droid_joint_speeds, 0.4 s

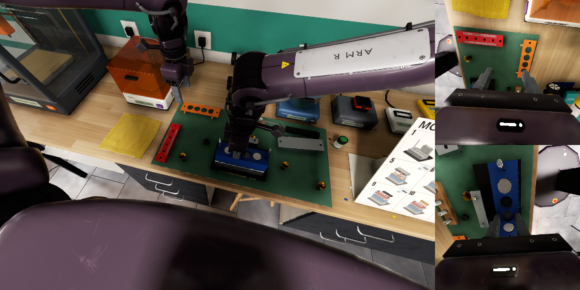R joints 112 7 -114 104 -64 16 97, 400 22 873, 0 0 -100, -100 0 0, 32. L joints 125 36 -130 92 -71 27 51, 532 240 950, 0 0 -100, 100 0 0, 66. Torso joints 664. Base. Camera 122 18 1359, 50 12 -86, 24 -97 0

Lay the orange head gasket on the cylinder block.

[0.00, 0.00, 0.00, -0.01, 0.00, 0.00, -0.01, 0.71, -0.23, -0.29, -0.01, -0.47, 0.07, 0.09, -0.12, 0.40, 0.000, 0.000, 0.000, 0.000]
